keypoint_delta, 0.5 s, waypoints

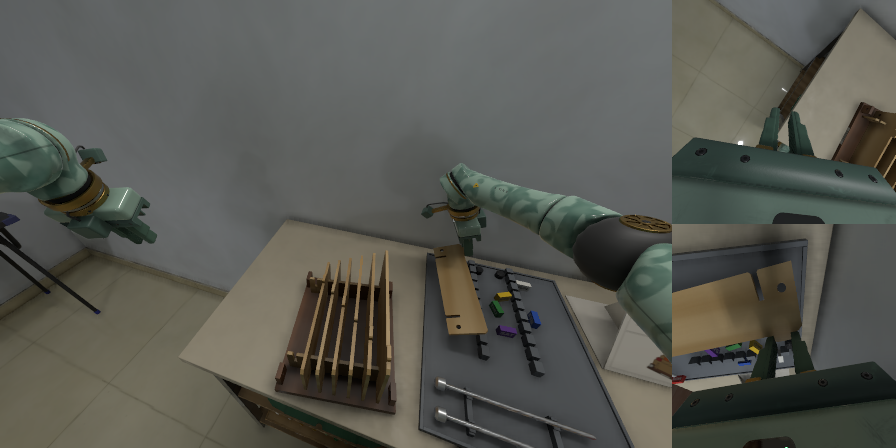R 363 458 460, 37 93 -6, 18 -1 98, 21. L -377 307 338, 0 94 34, 100 -2 5, 14. Base. Head 0 39. Camera 1340, 0 63 78, 100 0 0

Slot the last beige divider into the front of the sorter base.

R465476497515497571486498528 L500500500 B500500500
